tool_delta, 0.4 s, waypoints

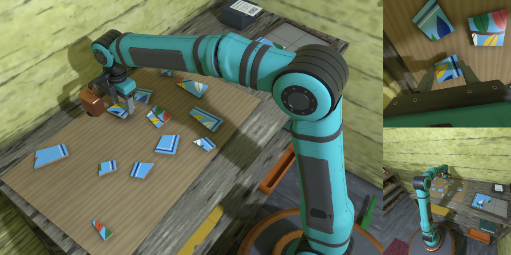R -219 812 791, 0 100 0, 78 0 -63, 60. Camera 856, 0 76 65, 100 0 0

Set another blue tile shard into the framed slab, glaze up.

R635573460500500507495
